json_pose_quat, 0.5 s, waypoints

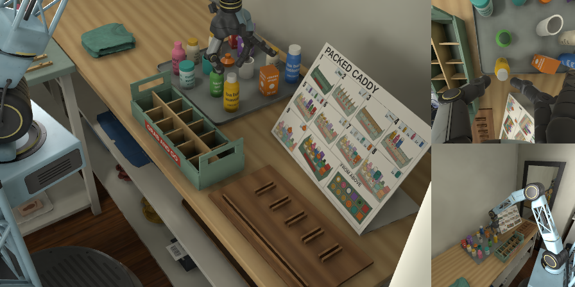R 686 -101 967, 4 -1 -100, 97 -24 4, 40, tips 0 -38 176, 30 124 158, 0 25 177, -30 121 160. Base. Camera -224 -967 1778, 52 53 -67, 72 -70 0
{"arm": {"position": [0.686, -0.101, 0.967], "rotation": [0.015, 0.788, 0.616, 0.012], "gripper": 0.040, "thumb": [0.000, -0.038, 0.176], "index": [0.030, 0.124, 0.158], "middle": [0.000, 0.025, 0.177], "ring": [-0.030, 0.121, 0.160]}, "base": [0.000, 0.000, 0.000]}

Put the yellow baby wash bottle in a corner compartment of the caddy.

{"arm": {"position": [0.685, -0.104, 0.941], "thumb": [0.000, -0.033, 0.176], "index": [0.030, 0.125, 0.157], "middle": [0.000, 0.028, 0.178], "ring": [-0.030, 0.124, 0.157]}}
